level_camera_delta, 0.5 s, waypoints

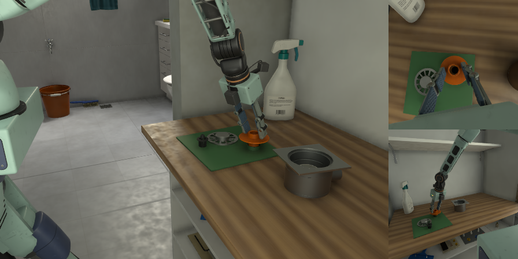R 169 380 945, 31 90 30, 69 0 -73, 48. Camera 449, 0 37 93, 100 1 0

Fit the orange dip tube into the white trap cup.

R500502499500500500478
